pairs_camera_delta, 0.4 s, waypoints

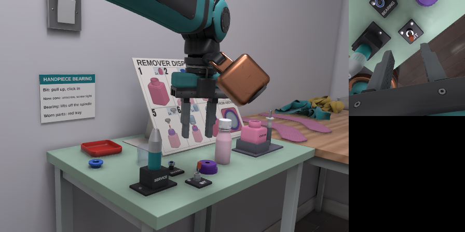R 48 32 650, -5 98 19, 97 0 26, 40. Camera 267, 5 -98 -19

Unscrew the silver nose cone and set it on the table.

position x=-48 y=-56 z=-27 rotation rx=-0.9 ry=+19.0 rz=+3.6
